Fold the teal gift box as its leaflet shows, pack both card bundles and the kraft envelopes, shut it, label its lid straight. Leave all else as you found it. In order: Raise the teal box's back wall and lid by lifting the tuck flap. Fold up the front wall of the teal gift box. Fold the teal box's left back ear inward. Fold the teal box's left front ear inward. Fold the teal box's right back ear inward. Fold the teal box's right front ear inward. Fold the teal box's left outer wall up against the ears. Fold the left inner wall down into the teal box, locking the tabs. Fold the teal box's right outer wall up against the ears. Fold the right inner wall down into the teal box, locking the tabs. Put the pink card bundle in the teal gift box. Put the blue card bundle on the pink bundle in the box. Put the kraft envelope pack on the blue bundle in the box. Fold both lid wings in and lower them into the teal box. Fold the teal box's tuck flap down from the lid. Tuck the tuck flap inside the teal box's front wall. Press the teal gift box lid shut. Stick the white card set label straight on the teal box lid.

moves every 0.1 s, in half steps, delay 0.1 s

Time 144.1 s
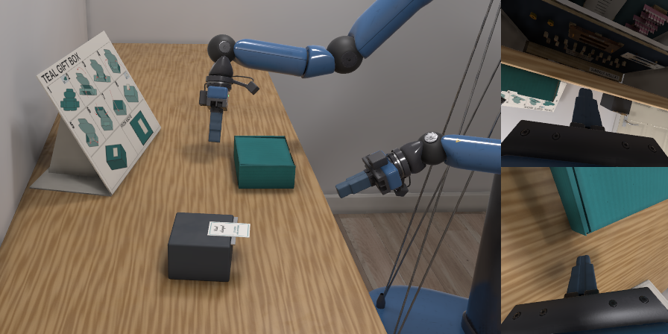C525 R480665647495590457498457410000e563616684 L551669591412543481528514405000e673629565

L456460408550460489500
L452466410552466493500
L448470415554474500500
L443472418555482505500
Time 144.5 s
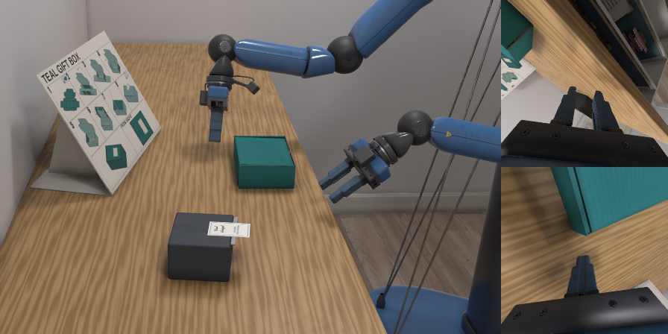C525 R481666648495590457498457410000e563616684 L540660569422559479554547431030e665635589

L440474418554490510500
L437470416553498517500
L436466413551506523500
L440462408549510529500
